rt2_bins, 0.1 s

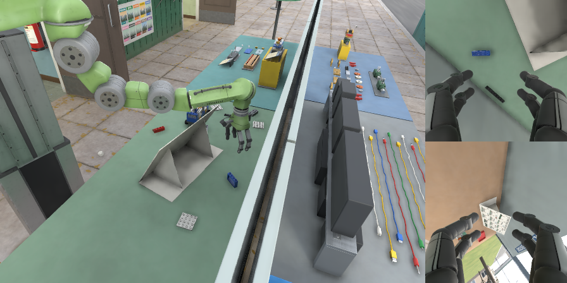R 566 -499 395, 63 -39 -67, 77 29 56, 59, tips 18 -38 147, 18 37 146, -18 38 146, -18 -38 147. L 495 572 184, 0 0 -100, -88 47 0, 83, tips 19 49 147, 18 -49 147, -18 -49 147, -18 49 147. Base. Camera 912 -240 880, -44 66 -61, 81 59 5

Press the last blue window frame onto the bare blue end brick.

0 128 128 128 128 128 128 135 128 128 128 128 128 128 128 128 128 128 128 128 128 128 128 128 128 128 88 128 128 128 128 128 128 128 128 128 128 128 128 133 119 128
